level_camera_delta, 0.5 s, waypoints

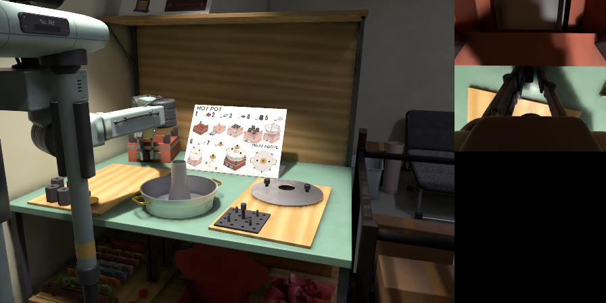R -358 438 1621, 1 98 21, 100 0 -8, 26. Base. Camera 1242, 0 25 97, 100 -1 0

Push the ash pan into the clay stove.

R499485484501500500504
